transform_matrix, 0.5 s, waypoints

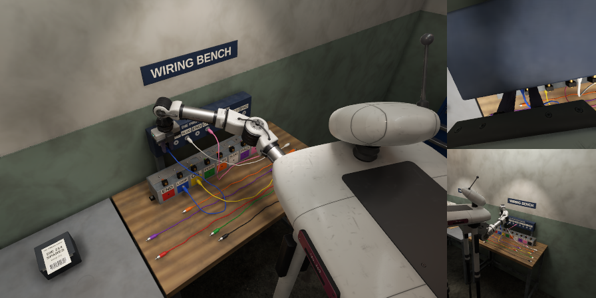R 752 443 1080, 11 5 -99, 38 -93 0, 24. Base. Camera -212 439 1872, 73 -19 -65, -26 -97 -1
matrix: 0.918 0.379 0.115 0.752 0.376 -0.925 0.047 0.443 0.124 0.000 -0.992 1.080; gripper: 0.024
base: 0.000 0.000 0.000

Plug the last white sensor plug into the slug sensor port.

matrix: 0.958 0.257 0.124 0.750 0.255 -0.966 0.032 0.342 0.128 0.001 -0.992 1.116
